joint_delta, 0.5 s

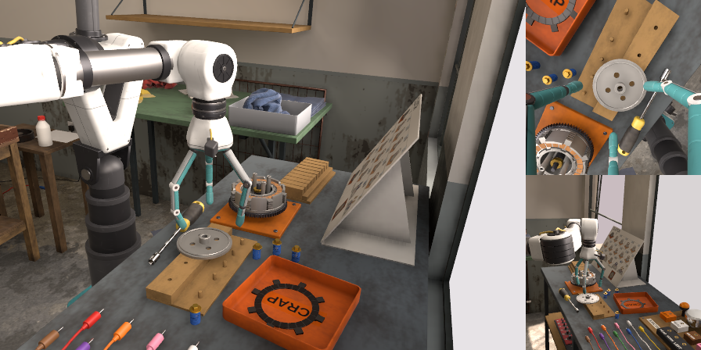R joints 109 56 -96 132 100 -89 -109, 468 -188 82, 0 1 -100, -100 -6 0, 109, tips 0 -61 200, 52 30 199, -52 30 200. Torso joints 291. Base. Camera 848 -803 482, -37 84 -40, 91 42 4

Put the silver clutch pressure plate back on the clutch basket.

R479527484512462507520501t500500500i500500500m500500500 B500500500
